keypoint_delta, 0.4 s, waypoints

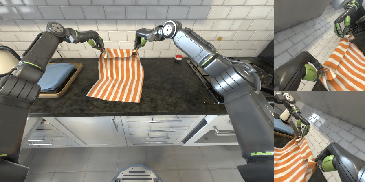R 0 223 587, -36 86 35, -63 -51 59, 0, tips 12 44 123, 22 49 125, 2 47 124, -12 46 121, -28 49 109. L -218 239 615, 35 86 37, -59 50 -63, 0, tips 16 -37 125, 22 -51 126, 9 -51 126, -12 -47 122, -28 -50 110. Base. Head 0 45. Camera 1356, 0 71 70, 100 0 0

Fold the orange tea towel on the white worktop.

R501511511500500499500500499t507529484i497480490m503493495r500500500l501500500 L501512512500500501500500501t503461480i497522489m497512494r500500500l500500500 E500500
